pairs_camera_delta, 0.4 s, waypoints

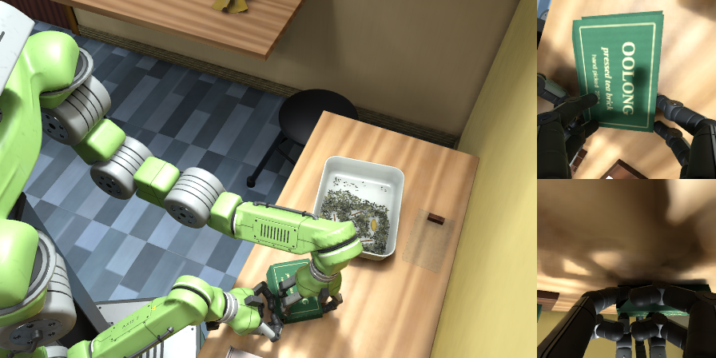R 18 306 1157, 66 31 68, -24 -78 58, 0, tips 1 0 146, 18 11 108, -18 12 108, -18 -11 108. L 82 271 1154, -18 61 77, 97 -2 23, 69, tips 18 42 146, 18 -43 147, -18 -43 147, -18 43 146. Base. Camera 1907, 0 -60 -80

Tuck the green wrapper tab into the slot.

R: position x=-2 y=+5 z=-1 rotation rx=-0.5 ry=+0.0 rz=+0.0 thumb thumb_x=-1 thumb_y=-5 thumb_z=+2 index index_x=+0 index_y=+1 index_z=+0 middle middle_x=+0 middle_y=-1 middle_z=+0 ring ring_x=+0 ring_y=+0 ring_z=+0 | L: position x=-3 y=+3 z=+3 rotation rx=+0.2 ry=+1.6 rz=-1.2 grip=-3 thumb thumb_x=+0 thumb_y=-4 thumb_z=+0 index index_x=+0 index_y=+0 index_z=+0 middle middle_x=+0 middle_y=+0 middle_z=+0 ring ring_x=+0 ring_y=-7 ring_z=-1 | base forward=+0 left=+0 turn_left=+0.0
